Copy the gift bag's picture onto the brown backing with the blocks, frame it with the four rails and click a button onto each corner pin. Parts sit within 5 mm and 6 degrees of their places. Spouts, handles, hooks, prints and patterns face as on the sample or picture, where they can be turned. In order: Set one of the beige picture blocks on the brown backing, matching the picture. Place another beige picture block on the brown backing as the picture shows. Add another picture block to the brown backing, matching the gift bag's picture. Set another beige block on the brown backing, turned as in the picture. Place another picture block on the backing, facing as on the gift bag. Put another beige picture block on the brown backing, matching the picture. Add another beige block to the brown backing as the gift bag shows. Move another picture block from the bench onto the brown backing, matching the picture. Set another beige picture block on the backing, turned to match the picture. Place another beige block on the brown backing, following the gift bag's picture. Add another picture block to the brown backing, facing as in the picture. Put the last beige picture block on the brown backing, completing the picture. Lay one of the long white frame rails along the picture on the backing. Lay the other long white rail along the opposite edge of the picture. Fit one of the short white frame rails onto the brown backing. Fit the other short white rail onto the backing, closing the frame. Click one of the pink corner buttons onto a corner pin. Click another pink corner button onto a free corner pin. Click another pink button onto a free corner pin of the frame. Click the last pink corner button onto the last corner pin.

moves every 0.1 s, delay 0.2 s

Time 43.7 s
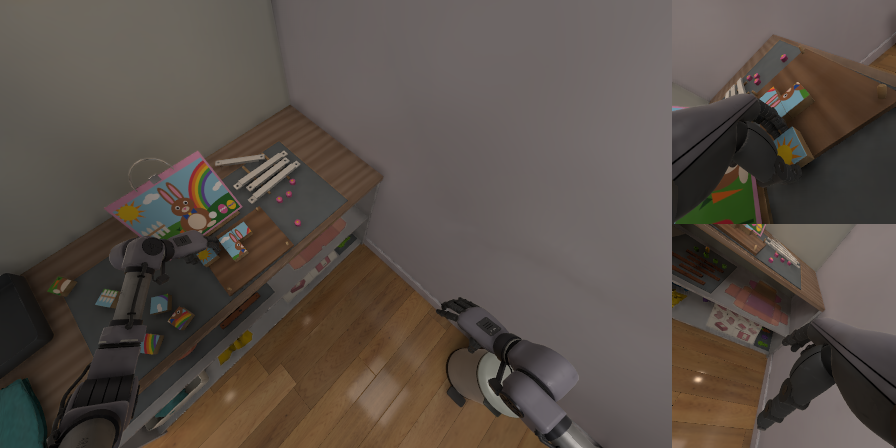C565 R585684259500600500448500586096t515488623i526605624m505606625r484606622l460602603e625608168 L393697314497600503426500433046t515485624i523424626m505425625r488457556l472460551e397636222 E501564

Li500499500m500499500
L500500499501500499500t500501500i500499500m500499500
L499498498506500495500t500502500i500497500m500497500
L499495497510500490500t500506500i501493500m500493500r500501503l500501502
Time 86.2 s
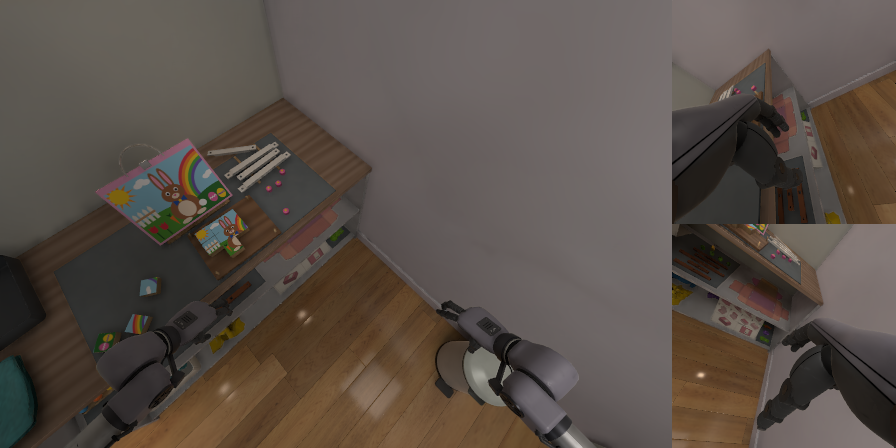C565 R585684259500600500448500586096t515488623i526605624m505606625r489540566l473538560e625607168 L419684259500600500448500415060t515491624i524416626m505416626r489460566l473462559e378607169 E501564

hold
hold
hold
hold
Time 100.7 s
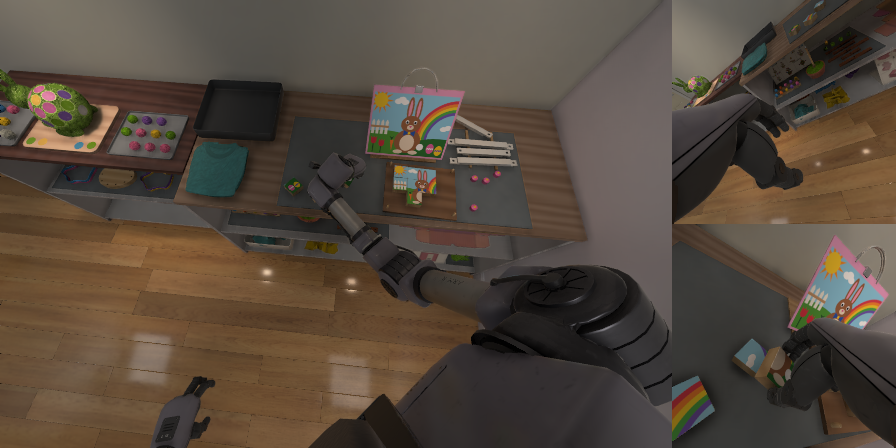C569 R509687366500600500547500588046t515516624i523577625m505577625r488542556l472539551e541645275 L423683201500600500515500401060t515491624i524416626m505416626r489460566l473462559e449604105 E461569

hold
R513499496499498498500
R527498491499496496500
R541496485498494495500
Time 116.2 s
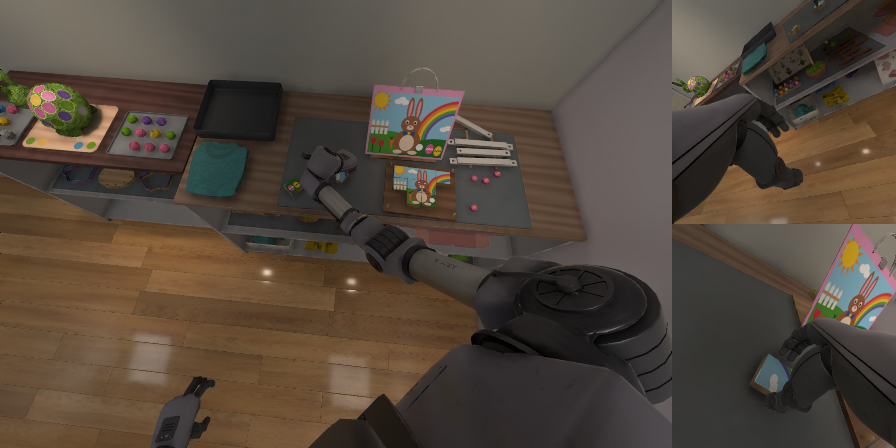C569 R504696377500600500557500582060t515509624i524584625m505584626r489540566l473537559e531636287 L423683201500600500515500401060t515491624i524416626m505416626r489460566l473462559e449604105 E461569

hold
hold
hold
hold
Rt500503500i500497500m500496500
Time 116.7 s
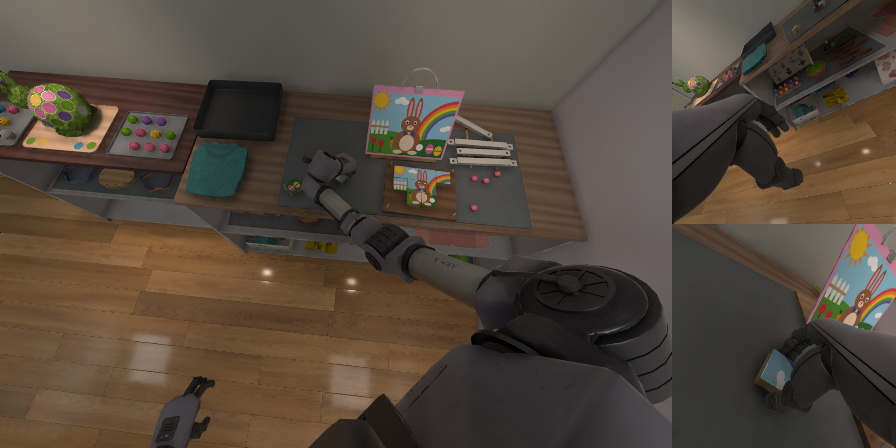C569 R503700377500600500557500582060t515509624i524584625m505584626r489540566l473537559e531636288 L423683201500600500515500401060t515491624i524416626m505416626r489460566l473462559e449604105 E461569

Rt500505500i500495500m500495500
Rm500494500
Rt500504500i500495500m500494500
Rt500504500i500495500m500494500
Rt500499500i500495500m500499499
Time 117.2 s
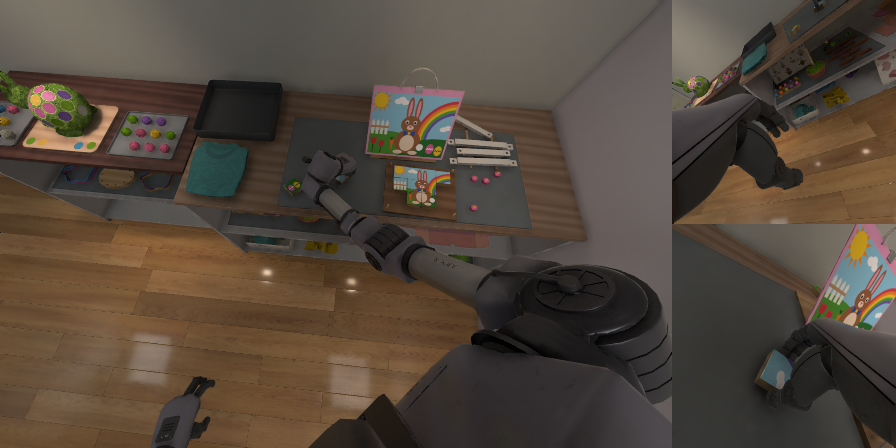C569 R503700377500600500557500582051t515513625i523580625m505580626r489540566l473537559e531636288 L423683201500600500515500401060t515491624i524416626m505416626r489460566l473462559e449604105 E461569

Rt500501500i500499500m500498499
R500498500t501508499i500498500m500496499r500500499l500500499
R500486500t501516498i500495499m500493498r500500497l500500497
R502474500500499500500t501519497i499493499m500491498
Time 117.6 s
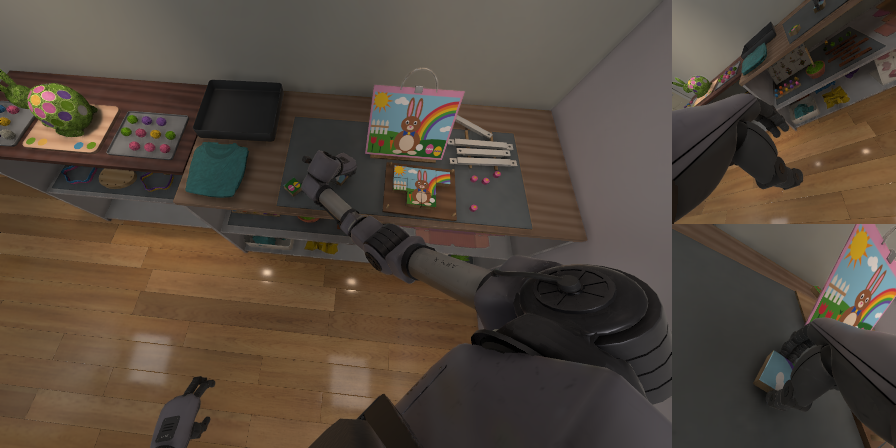C569 R503700377500600500557500582049t515512625i523576625m505576625r489540566l473537559e531636288 L423683201500600500515500401060t515491624i524416626m505416626r489460566l473462559e449604105 E461569

R513469498500493500500i499492499r500500497l500500497
R527472495500485500500t501518497i499491498m500489497r500500497l500500498
R544485491500476500500r500500497l500500498
R555496490500469500500r500500497l500500498
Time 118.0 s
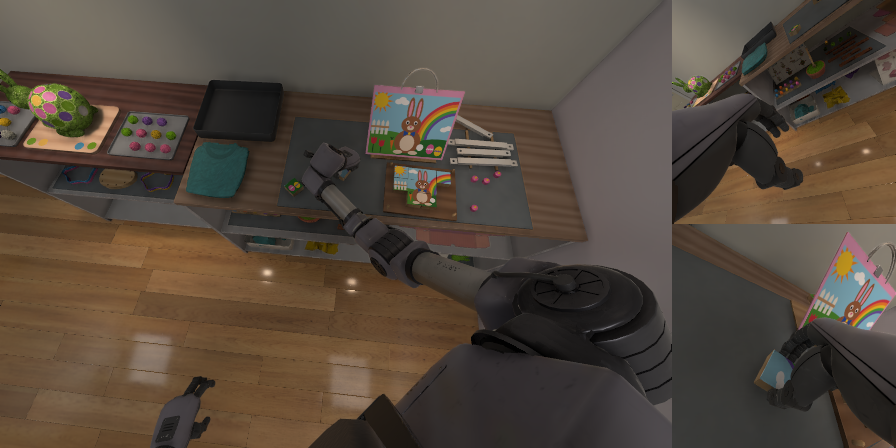C569 R507690377500600500552500586046t515515624i523576625m505576625r489540563l473537556e534638286 L423683201500600500515500401060t515491624i524416626m505416626r489460566l473462559e449604105 E461569

R560501489500465500500
R561501489500464500500i499492499m500490498r500501497l500501498
R560501489500465500500
R560502489500465501500
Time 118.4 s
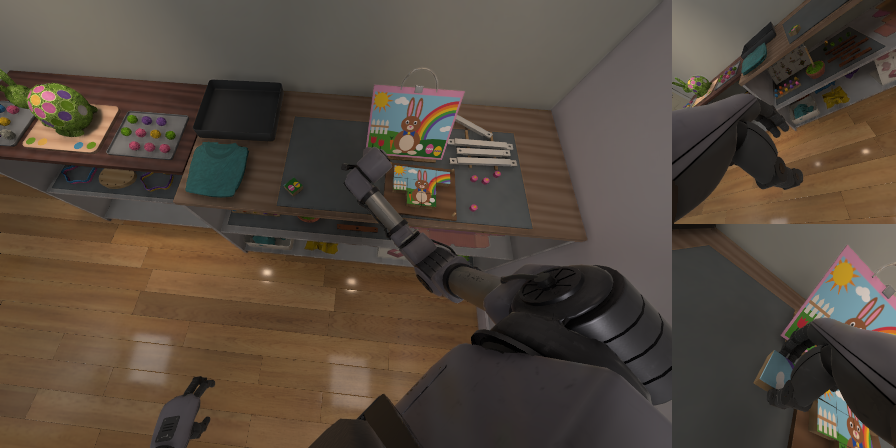C569 R529688373500600500509500600045t515515624i523576625m505575625r489540559l473537554e563647278 L423683201500600500515500401060t515491624i524416626m505416626r489460566l473462559e449604105 E461569

R561502489500464501500r500501498l500501499
R560501489500465501500
R557501490499467501500
R554501490499469501500r500501500l500501499
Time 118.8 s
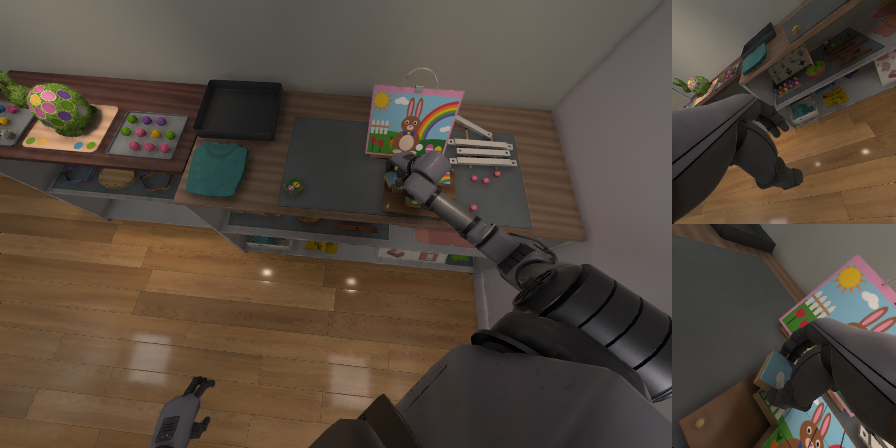C569 R555689368500600501458499591046t515515624i523576625m505575625r488542556l473539552e607635278 L423683201501600500515500401060t515491624i524416626m505416626r489460566l473462559e449604105 E461569

R544501494500476501500
R533500497500482501500
R525500497500487500500
R523500497500488500500
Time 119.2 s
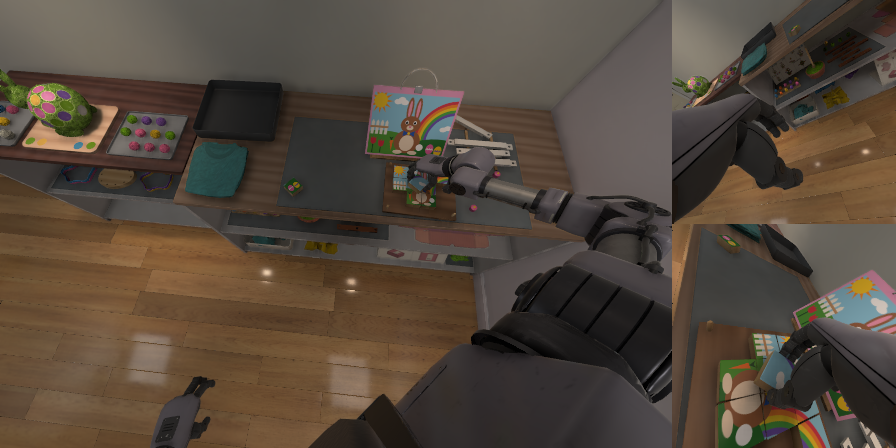C569 R575689364499600500426499567046t515515624i523576625m505575625r488543556l472540551e631603288 L423683201500600500515500401060t515491624i524416626m505416626r489460566l473462559e449604105 E461569

R524501497499488499500
R524501497499487499500
R528501495499484500500
R532500494500481501500
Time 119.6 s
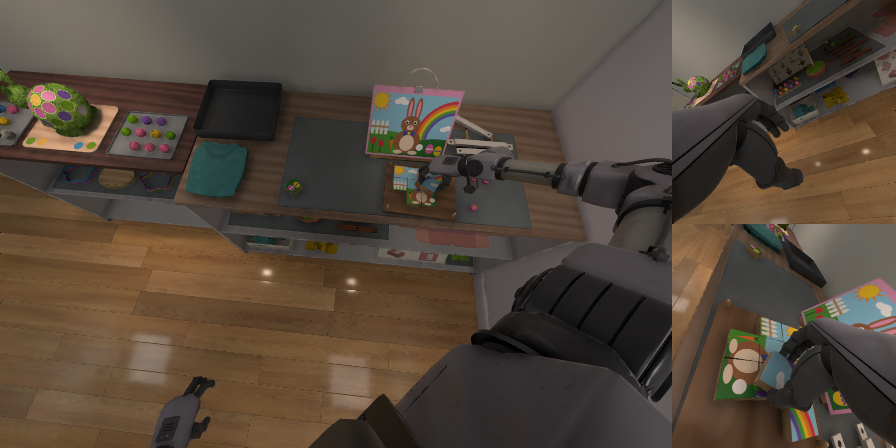C569 R585690363500600500415500552046t515515624i523576625m505575625r488543556l472540551e632587297 L423683201500600500515500401060t515491624i524416626m505416626r489460566l473462559e449604105 E461569

R534499494500479501500
R535500493499479500500
R533501492499480500500
R522501494499487500500
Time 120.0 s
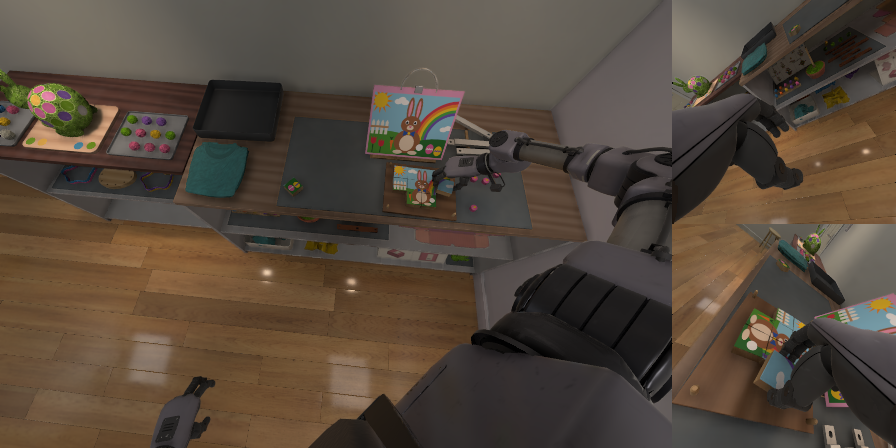C569 R598690361499600500404499527046t515515624i523576625m505575625r488543556l472540551e631585300 L423683201500600500515500401060t515491624i524416626m505416626r489460566l473462559e449604105 E461569

R509500498500494500500
hold
hold
R499507501499500499500
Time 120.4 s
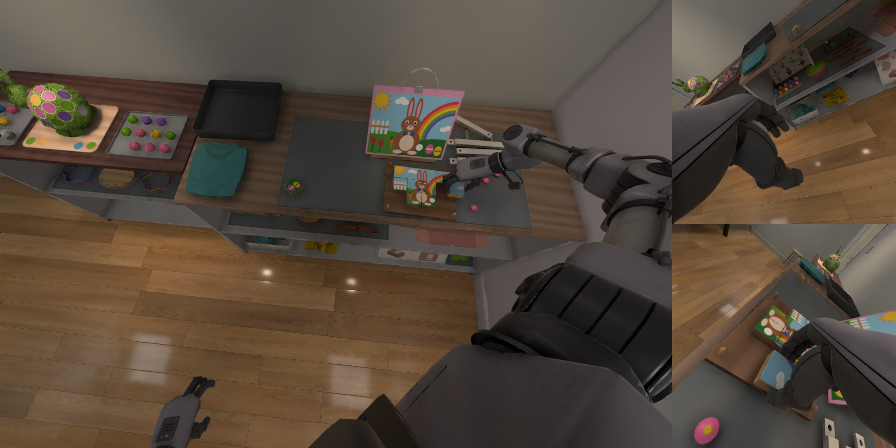C569 R605690360499600500401499511046t515515624i523576625m505575625r488543556l472540551e630590299 L423683201500600500515500401060t515491624i524416626m505416626r489460566l473462559e449604105 E461569

R498514502
R498517502
R500514503
R501508502
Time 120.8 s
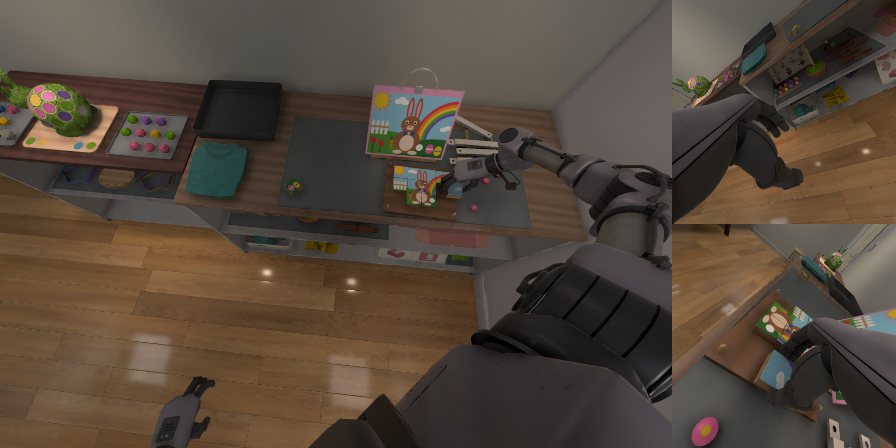C569 R605693360500600499401500511046t515515624i523576625m505575625r488543556l472540551e629595298 L423683201500600500515500401060t515491624i524416626m505416626r489460566l473462559e449604105 E461569

R500502501
R500500500
hold
Rt502514498i500494499m500492498
Rt501505500i500498500m500497500
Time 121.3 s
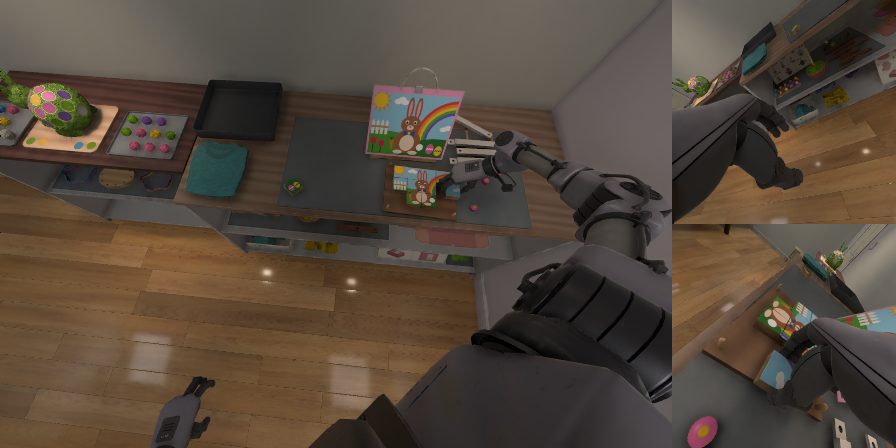C569 R605696361500600499401500511046t515515624i523576625m505575625r488543556l472540551e627601297 L423683201500600500515500401060t515491624i524416626m505416626r489460566l473462559e449604105 E461569

Rt500499500i500501500m500501500
hold
Ri500501500m500501500
Rt500499500i500501500m500501500
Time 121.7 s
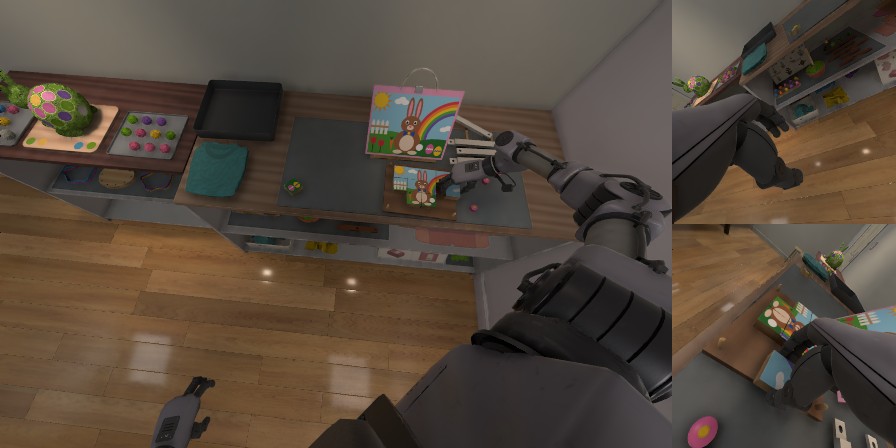C569 R605696361500600499401500511048t515514624i523577625m505576626r488543556l472540551e627601297 L423683201500600500515500401060t515491624i524416626m505416626r489460566l473462559e449604105 E461569

R500500500500499501500t500497500i500503500m500503500
R502497499501499507500t500494500i501506500m500508500r500499503l500499502
R502495499502499513500t500496500m500507500r500499505l501498505
R500494500502500515500t500499500r500499505l501498506
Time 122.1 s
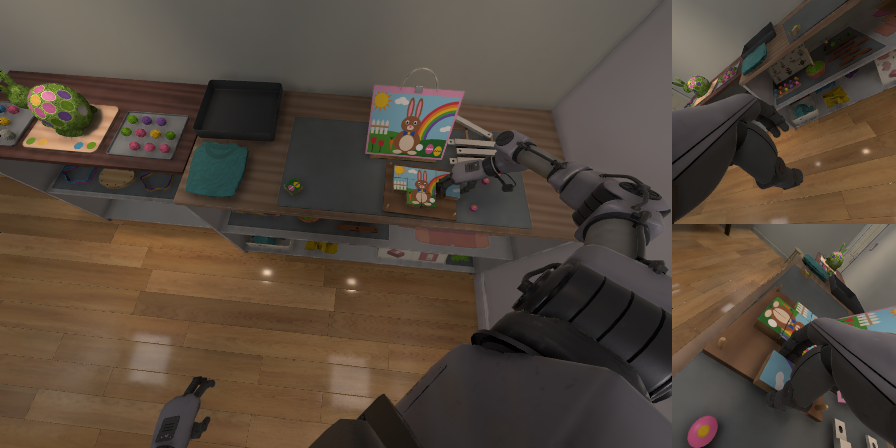C569 R605696361498600499401498511053t515511624i523579625m505579626r488543556l472540551e627601297 L423683201500600500515500401060t515491624i524416626m505416626r489460566l473462559e449604105 E461569

R494496500502500513500m500501499r500499505l500499505
R487498500501500507500i500501500r500499505l500500504
R482500501r500499504
R483500502
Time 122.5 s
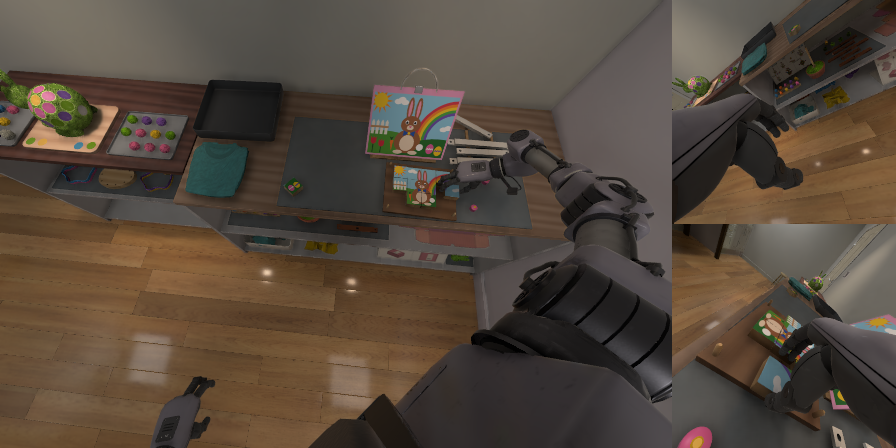C569 R604694361481598502402481510061t515509624i524584625m505585626r488541562l473538557e624604298 L423683201500600500515500401060t515491624i524416626m505416626r489460566l473462559e449604105 E461569

R487500502
R493499502
hold
R500500500
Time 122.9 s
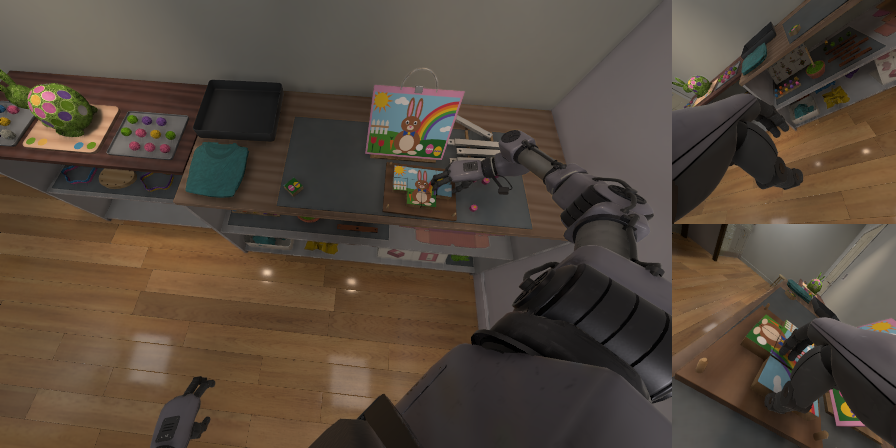C569 R597694361479598502403479510061t515509624i524584625m505585625r489540566l473538559e624605297 L423683201500600500515500401060t515491624i524416626m505416626r489460566l473462559e449604105 E461569

hold
R500499500
R502492500500500501500
R503485500
R497482500501501500500
R485483501500502500500
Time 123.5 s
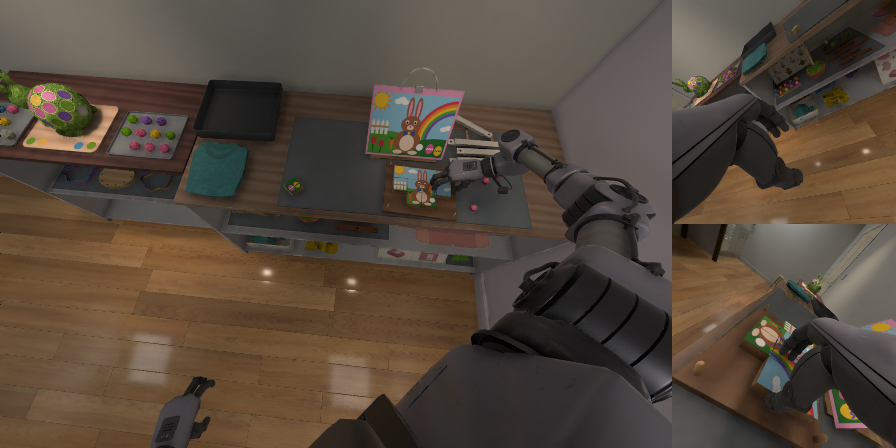C569 R597693361478598502403478510061t515509624i524584625m505585625r489540566l473538559e625603297 L423683201500600500515500401060t515491624i524416626m505416626r489460566l473462559e449604105 E461569

R468489500499505499500
R453494501499507498500
R445497501499508498500
R440496502499508498500
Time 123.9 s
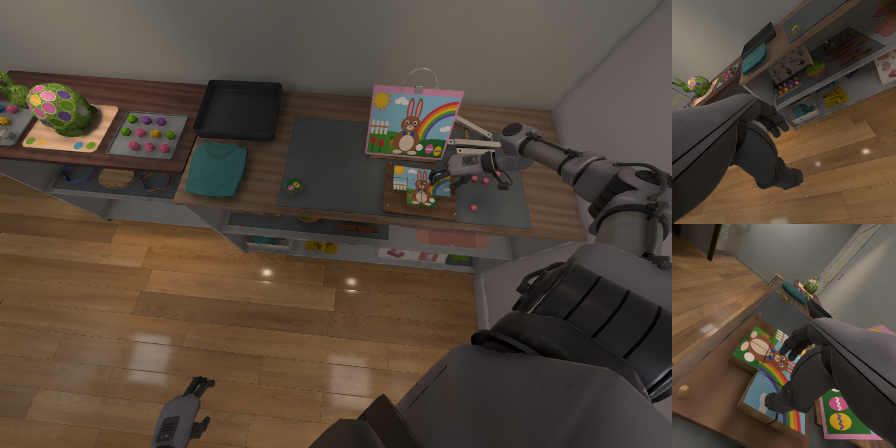C569 R590686362479598503403479514061t515509624i524584625m505585625r489540566l473538559e629594298 L423683201500600500515500401060t515491624i524416626m505416626r489460566l473462559e449604105 E461569

R441496502499508498500
R441495502499509498500
R441495502499509498500
R438495503500509498500
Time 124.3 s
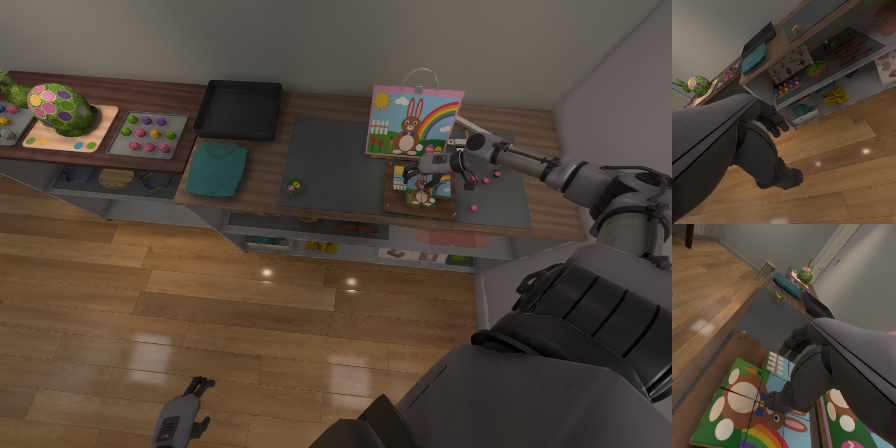C569 R567685362483599503405483525061t515509624i524584625m505585625r489540566l473538559e629597297 L423683201500600500515500401060t515491624i524416626m505416626r489460566l473462559e449604105 E461569

R438497504500510498500
R438498504499510498500
R437498503499510497500
R438499503499509497500
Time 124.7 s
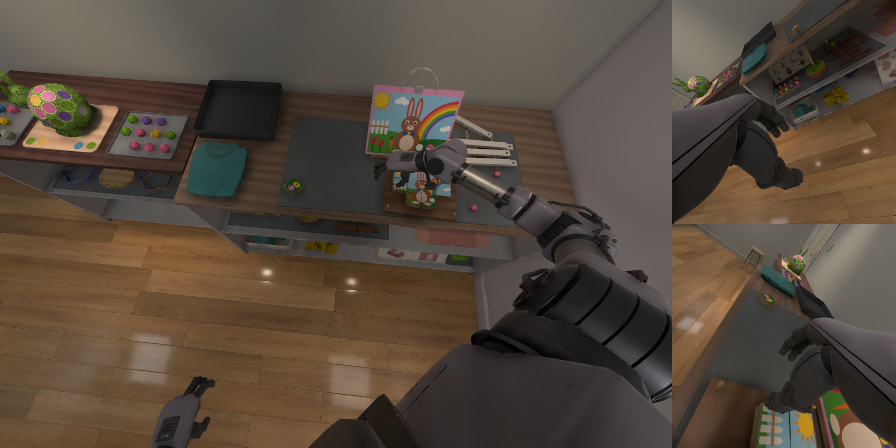C569 R542683362487599503408487537061t515509624i524584625m505585625r489540566l473538559e617621289 L423683201500600500515500401060t515491624i524416626m505416626r489460566l473462559e449604105 E461569

R439501503499509497500
R438502503499509497500
R439504502500509497500
R440505502500509497500
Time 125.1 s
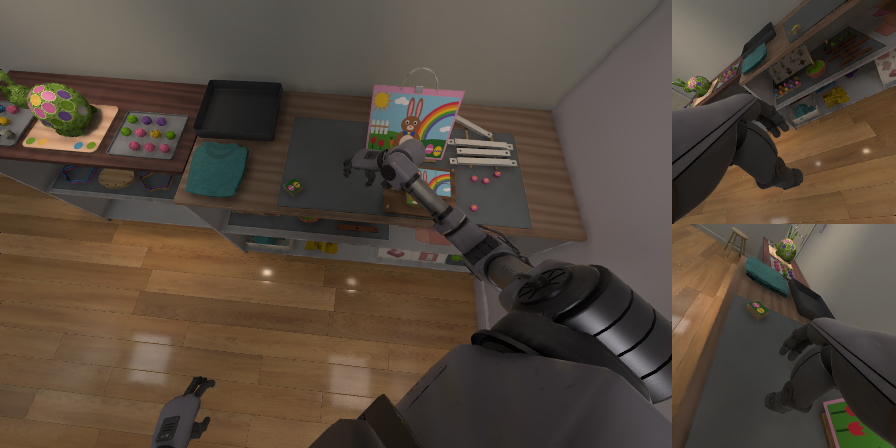C569 R516683363491600502414491550061t515509624i524584625m505585625r489540566l473538559e586642284 L423683201500600500515500401060t515491624i524416626m505416626r489460566l473462559e449604105 E461569

R439507502499509497500
R438508503499509497500
R440509503499509497500
R444509502499508497500
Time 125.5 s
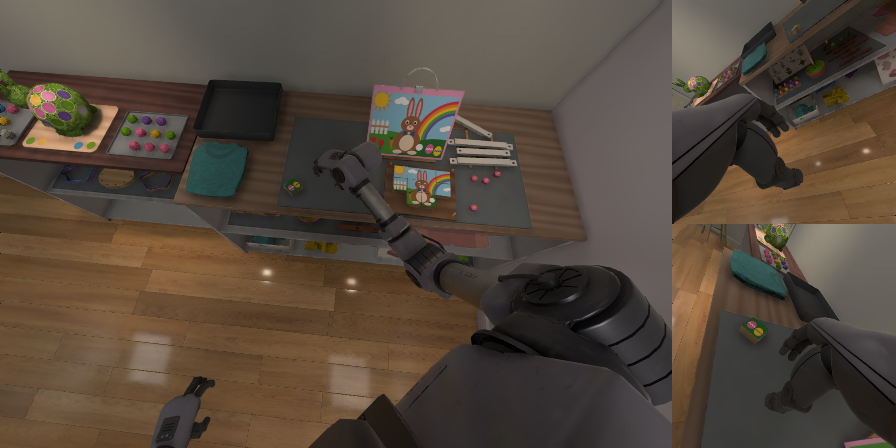C569 R490685363495600501421495561061t515509624i524584625m505585625r489540566l473538559e553646280 L423683201500600500515500401060t515491624i524416626m505416626r489460566l473462559e449604105 E461569

R452508502500507497500
R463507502500505498500
R479505501500503499500
R493503501
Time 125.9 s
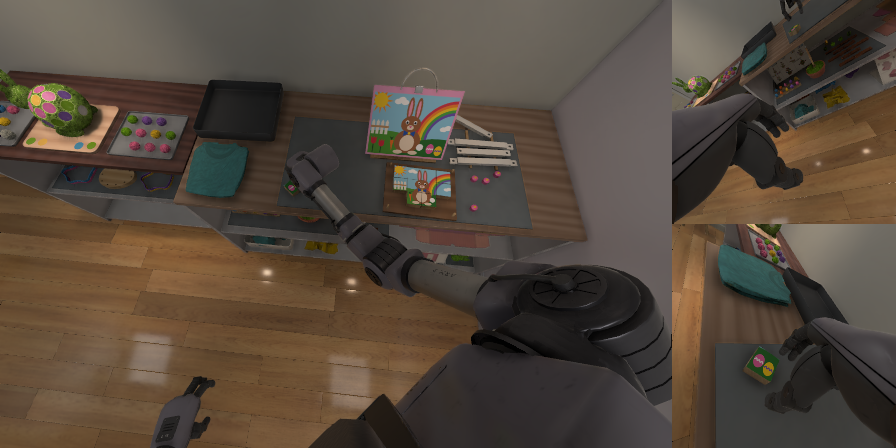C569 R466688364499600500428499570061t515509624i524584625m505585625r489540566l473538559e529638281 L423683201500600500515500401060t515491624i524416626m505416626r489460566l473462559e449604105 E461569

hold
hold
hold
hold
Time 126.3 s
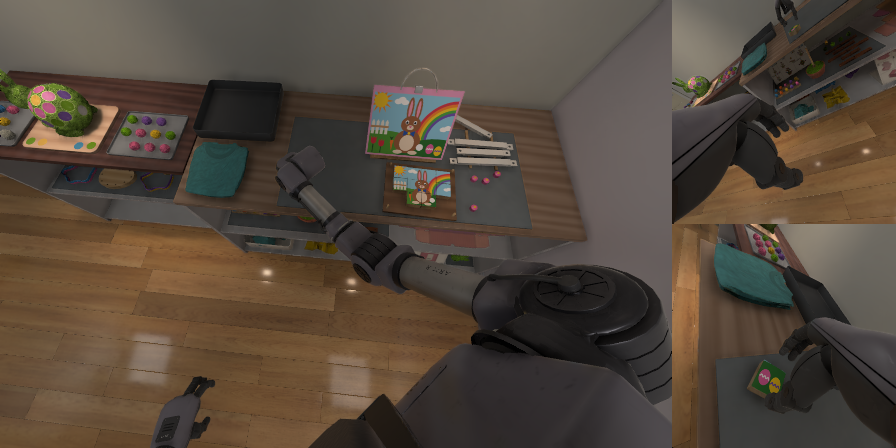C569 R460689364500600500430500572061t515509624i524584625m505585625r489540566l473538559e524635282 L423683201500600500515500401060t515491624i524416626m505416626r489460566l473462559e449604105 E461569

hold
R501501501
hold
hold
hold
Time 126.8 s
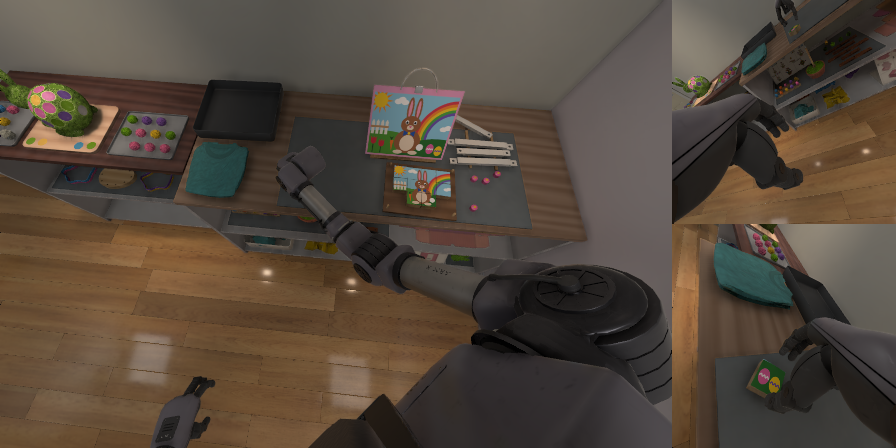C569 R461689364500600500430500572061t515509624i524584625m505585625r489540566l473538559e524635282 L423683201500600500515500401060t515491624i524416626m505416626r489460566l473462559e449604105 E461569

R499510500500499500500
R499521500500498500500
R499526500500498500500
R499522501
R500514500
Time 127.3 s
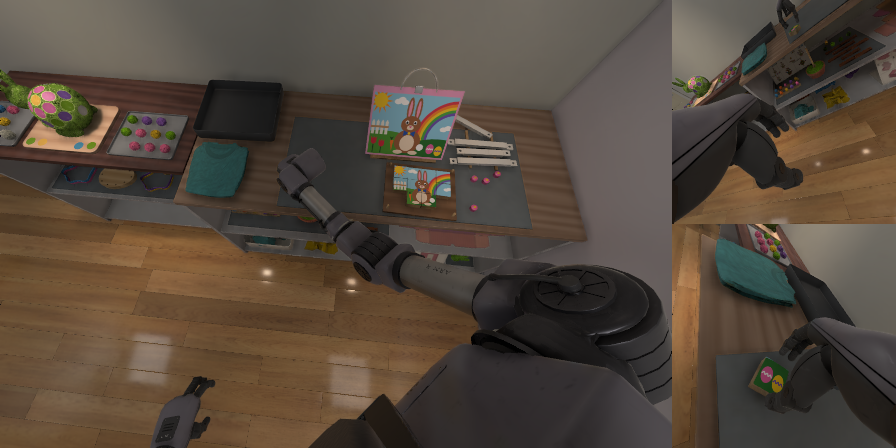C569 R461694364500600500429500571061t515509624i524584625m505585625r489540566l473538559e524635283 L423683201500600500515500401060t515491624i524416626m505416626r489460566l473462559e449604105 E461569

hold
hold
hold
hold
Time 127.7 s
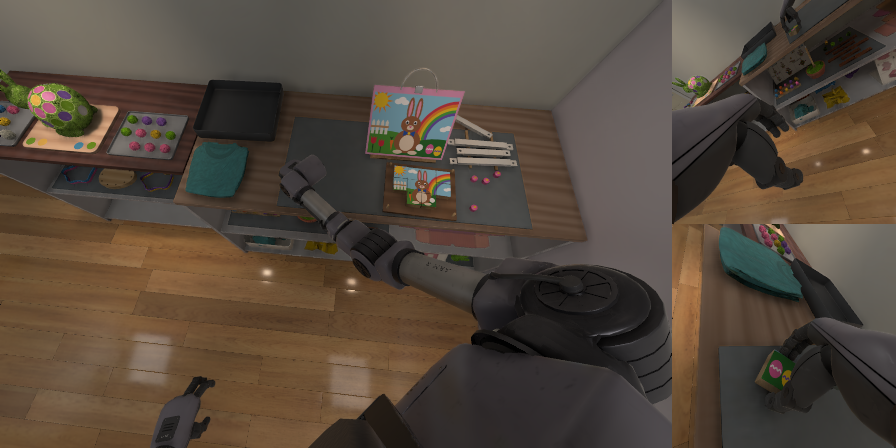C569 R461700365500600500429500570061t515509624i524584625m505585625r489540566l473538559e524634284 L423683201500600500515500401060t515491624i524416626m505416626r489460566l473462559e449604105 E461569

hold
R499500500
hold
R499499500
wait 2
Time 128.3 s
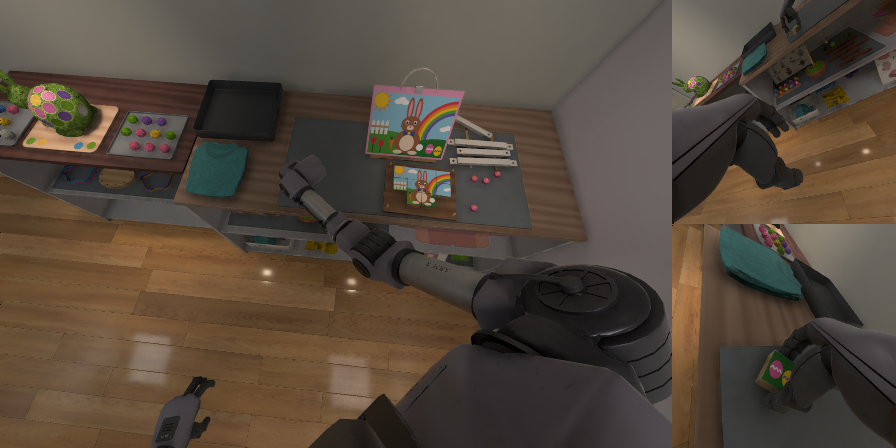C569 R460700364500600500429500570061t515509624i524584625m505585625r489540566l473538559e524634284 L423683201500600500515500401060t515491624i524416626m505416626r489460566l473462559e449604105 E461569

hold
Rt500504500i500496500m500497500
Rt500505500i500495500m500495500
Rt500505500i500495500
Rt500504500i500495500m500495500
Rt500504500i500495500m500495500
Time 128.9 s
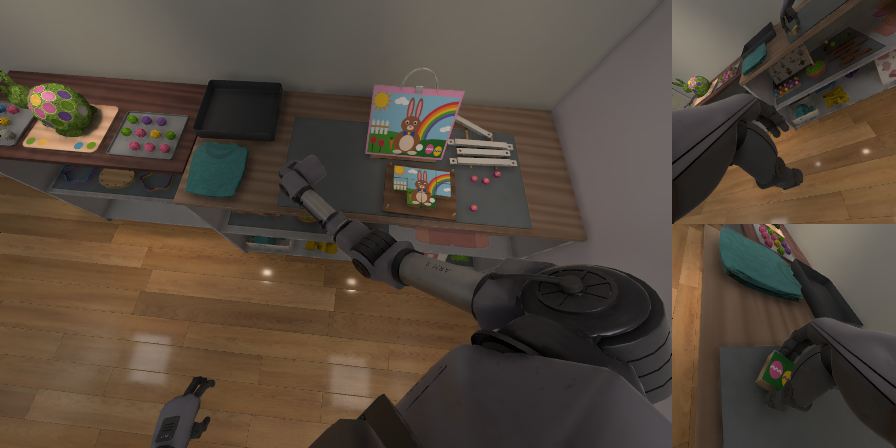C569 R460700364500600500429500570053t515513624i524580625m505581625r489540566l473538559e524634284 L423683201500600500515500401060t515491624i524416626m505416626r489460566l473462559e449604105 E461569

Rt500504500i500495500
Rt500501500i500499500m500501500
R500498500t501508499i500498500m500498500r500500499l500500499
R500487500t501515498i500495499m500495499r500500497l500500497
R501475499t501518497i499492499m500492498
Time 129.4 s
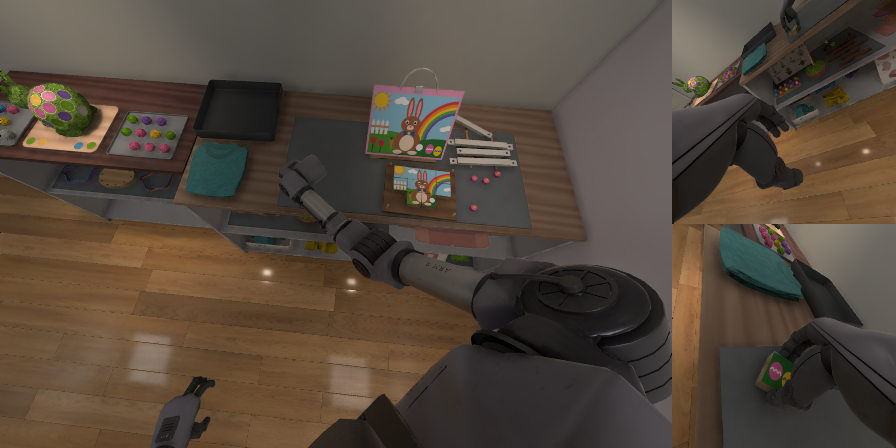C569 R460699364500600500429500570048t515514625i523577625m505578625r489540566l473538559e523634284 L423683201500600500515500401060t515491624i524416626m505416626r489460566l473462559e449604105 E461569

R511470498500502500500i499491499r500500497l500500498
R524471495500505500500t502517497i499489498m500490498r500500497l500500498
R542481492500509500500l500500498
R555490489500513500500r500500497l500500498
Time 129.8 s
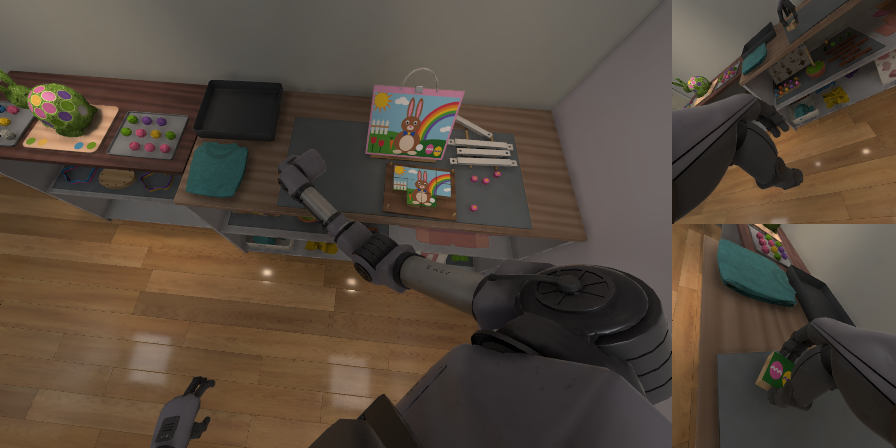C569 R462691364499600500429499571046t515516624i523577625m505578625r489540563l473538556e525636281 L423683201500600500515500401060t515491624i524416626m505416626r489460566l473462559e449604105 E461569

R562496488500514499500t501518497l500501498
R563496488500514499500i499491499m500492498r500501497l500501498
R562495489499514500500
R564496489499515500500r500501498l500501498
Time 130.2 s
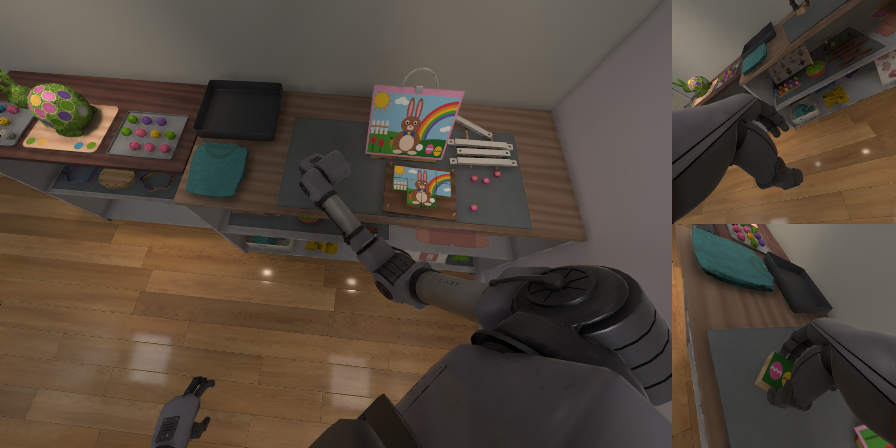C569 R483685360499600501442499582046t515516624i523576625m505576625r489541559l473538554e540646272 L423683201500600500515500401060t515491624i524416626m505416626r489460566l473462559e449604105 E461569

R563497489500515499500
R561498489500514499500
R563499488500514500500t502518497r500501499l500501499
R562500488500514500500
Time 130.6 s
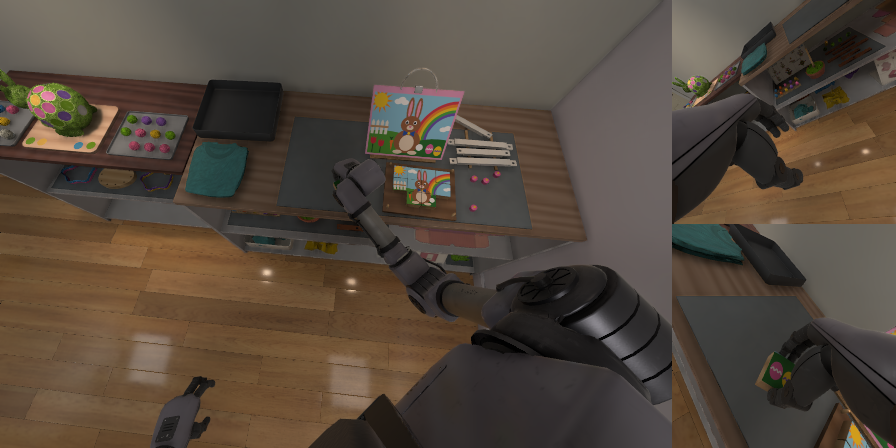C569 R509683356500600501460499592046t514516624i523576625m505577625r488542557l472539552e561651266 L423683201500600500515500401060t515491624i524416626m505416626r489460566l473462559e449604105 E461569

R562502488499514500500
R560504489499514500500
R562507489500514499500
R561509488500514499500
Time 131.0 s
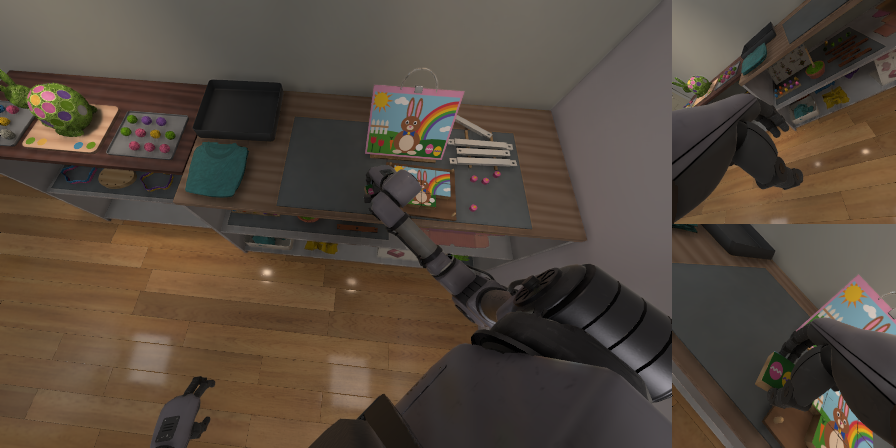C569 R535683351499600501480499598046t515516624i523576625m505577625r488543556l472540551e588648262 L423683201500600500515500401060t515491624i524416626m505416626r489460566l473462559e449604105 E461569

R558510489500514500500
R554510490500513500500
R547509492500511500500
R536507493500508500500
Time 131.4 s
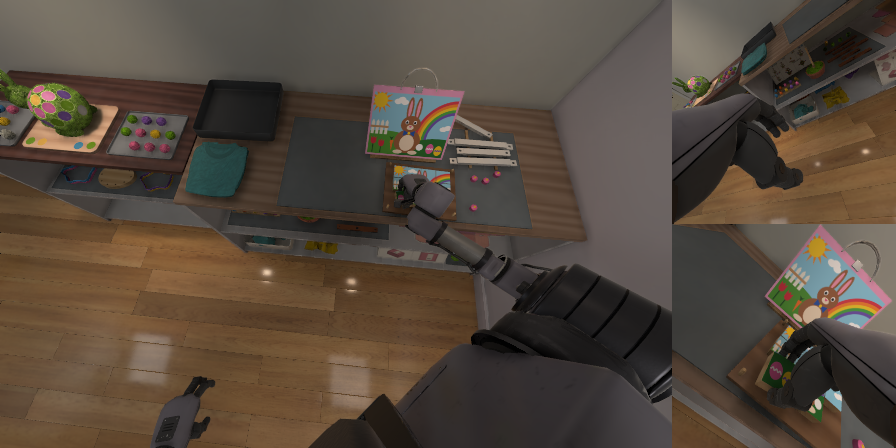C569 R557686347500600500498500600046t515516624i523576625m505577625r488543556l472540551e617633262 L423683201500600500515500401060t515491624i524416626m505416626r489460566l473462559e449604105 E461569

R520505496500505500500
R506502499
hold
hold
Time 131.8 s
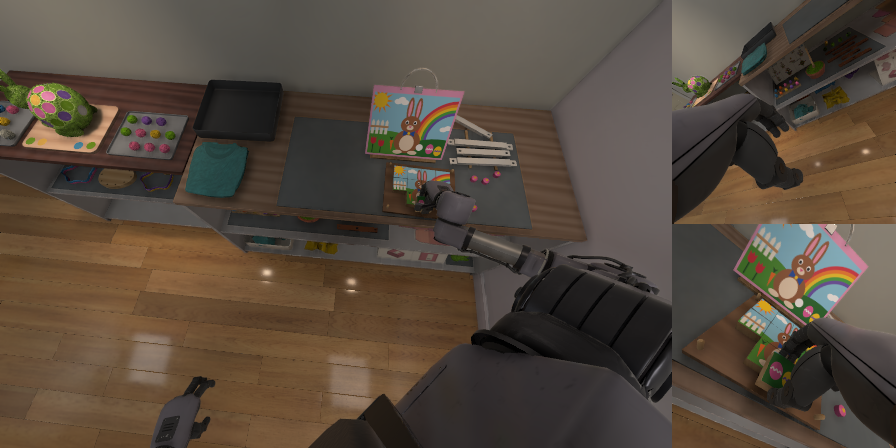C569 R576689344500600501512499599046t515516624i523576625m505577625r488543556l472540551e630619264 L423683201500600500515500401060t515491624i524416626m505416626r489460566l473462559e449604105 E461569

B499499500
B493494500
B481485501
B470476501
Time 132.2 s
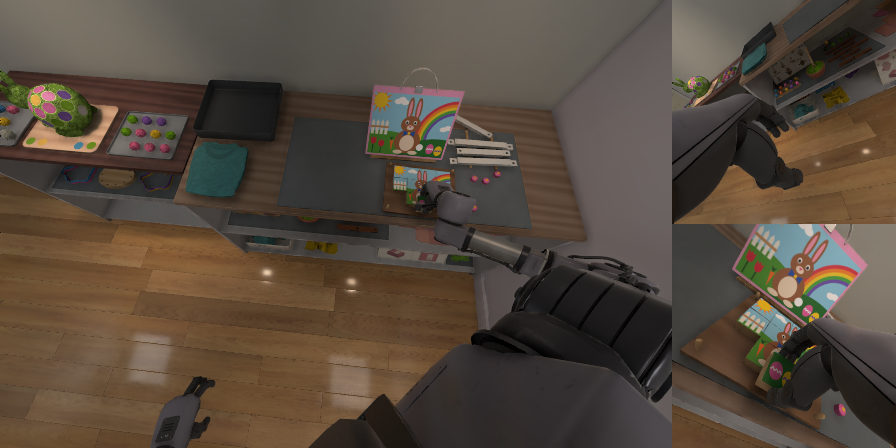C569 R576690344500600501513499599046t515516624i523576625m505577625r488543556l472540551e630619264 L423683201500600500515500401060t515491624i524416626m505416626r489460566l473462559e449604105 E461569

B465472501
B469475501
B481484501
hold
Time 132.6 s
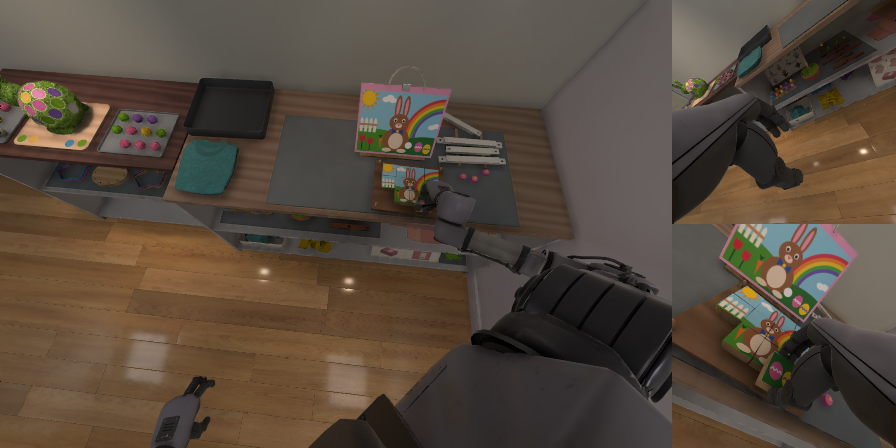C569 R576690344500600501513499599046t515516624i523576625m505577625r488543556l472540551e630619264 L423683201500600500515500401060t515491624i524416626m505416626r489460566l473462559e449604105 E461569

hold
hold
hold
hold
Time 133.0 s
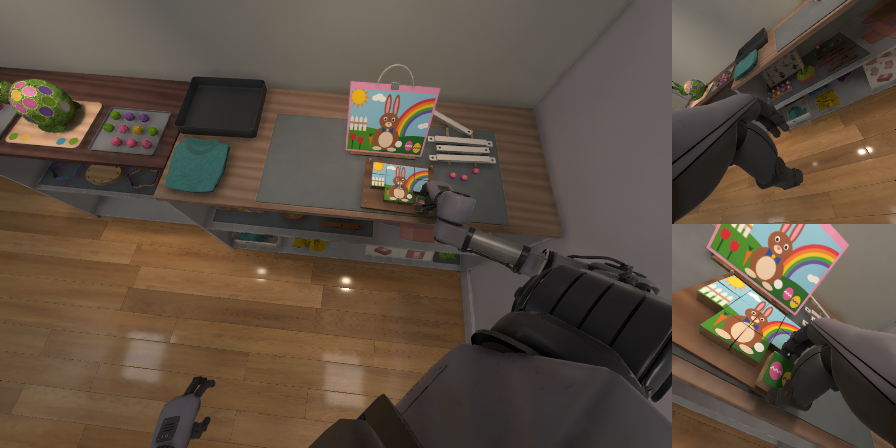C569 R576690344500600501513499599046t515516624i523576625m505577625r488543556l472540551e630619264 L423683201500600500515500401060t515491624i524416626m505416626r489460566l473462559e449604105 E461569

hold
hold
hold
R501507500500500499500
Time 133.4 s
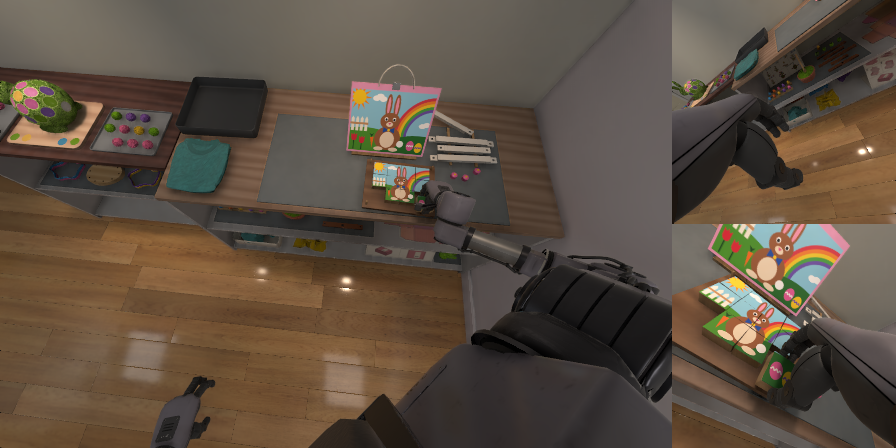C569 R576690344500600501513499599046t515516624i523576625m505577625r488543556l472540551e630619264 L423683201500600500515500401060t515491624i524416626m505416626r489460566l473462559e449604105 E461569

R501515500
R499517500
R498513500
hold
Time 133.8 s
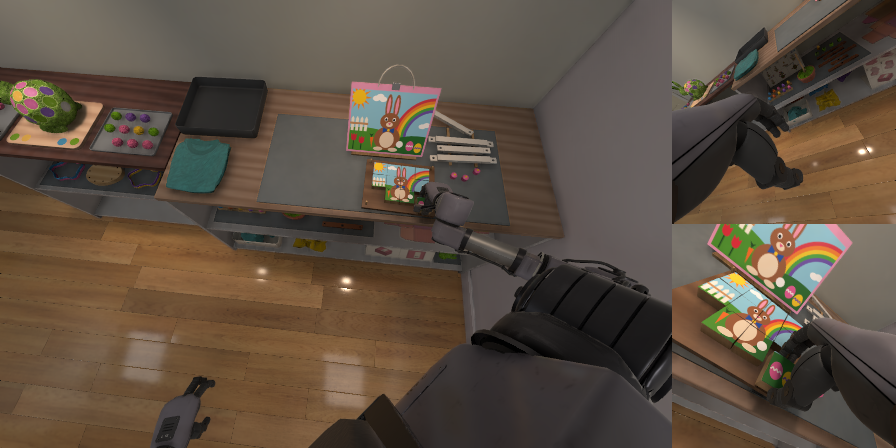C569 R576693344501600500513499599046t515516624i523576625m505577625r488543556l472540551e628623262 L423683201500600500515500401060t515491624i524416626m505416626r489460566l473462559e449604105 E461569

R499502500500501500500
hold
hold
Rt501514498i500493499m500494499
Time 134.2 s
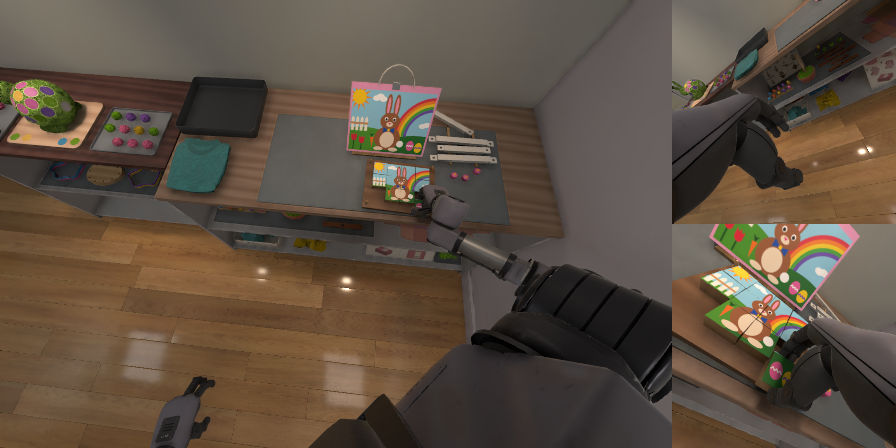C569 R576696344501600501513499599046t515516624i523576625m505577625r488543556l472540551e625627259 L423683201500600500515500401060t515491624i524416626m505416626r489460566l473462559e449604105 E461569

Rt500505500i500498500m500498500
Rt500499500i500501500m500501500
hold
Ri500501500m500501500
